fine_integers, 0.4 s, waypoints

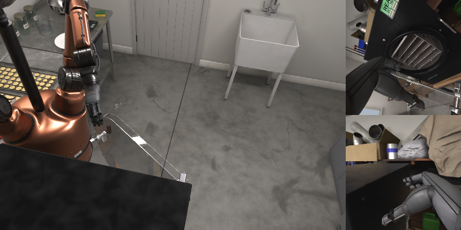R 430 -265 1676, 81 30 -50, 50 -80 33, 81, tips 13 -10 103, 18 89 104, 3 90 105, -11 90 102. L 363 123 1533, 31 2 -95, -85 46 -27, 81, tips 13 11 103, 18 -88 105, 3 -90 105, -10 -92 101. Camera 1058 -125 2330, -50 45 -74, 62 78 6
43042,-26528,167648,25159,9941,15556,8060,1251,-1034,10329,1776,8898,10428,329,8962,10529,-1056,8989,10218,36268,12330,153349,-14876,24315,-2132,8060,1266,1062,10320,1793,-8804,10462,330,-8987,10520,-990,-9225,10146

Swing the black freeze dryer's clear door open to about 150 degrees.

42971,-26392,167680,25145,9955,15555,8060,1251,-1032,10330,1776,8897,10428,329,8961,10529,-1056,8988,10219,36410,22872,152954,-18089,21751,-2719,8060,1259,1026,10333,1776,-8897,10428,336,-8946,10527,-1023,-9000,10243
